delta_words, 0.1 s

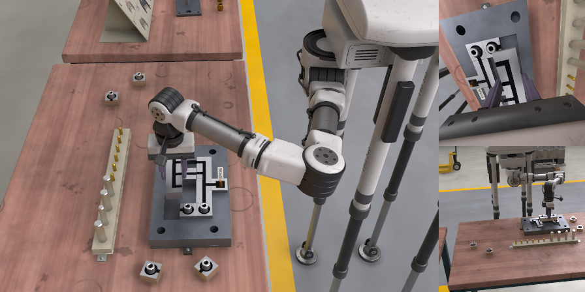R -123 929 854, 0 100 0, -100 0 -5, 41. Base. Camera 1895, -1 70 72, 100 1 0

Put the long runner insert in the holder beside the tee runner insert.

R left 7 down 15 near 27 cw 2 close 10 B500500500
